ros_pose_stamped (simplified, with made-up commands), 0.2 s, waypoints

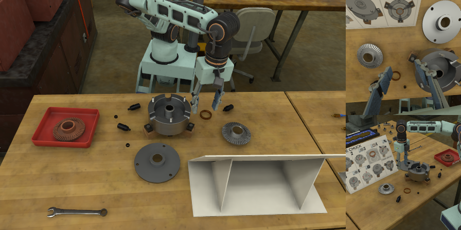R 491 224 1028, 0 -1 -100, 41 -91 1, 63. Base. Camera 1079 175 1583, -68 -7 -73, -16 99 6
pose: {position: {x: 0.4912, y: 0.2243, z: 1.0278}, orientation: {x: 0.977, y: 0.211, z: -0.002, w: 0.004}}
gripper: {position: 0.0634}
base: {forward: 0.0000, left: 0.0000, turn_left: 0.000}

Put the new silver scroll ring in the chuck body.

pose: {position: {x: 0.4803, y: 0.2835, z: 1.0138}, orientation: {x: 0.965, y: 0.262, z: 0.001, w: 0.001}}
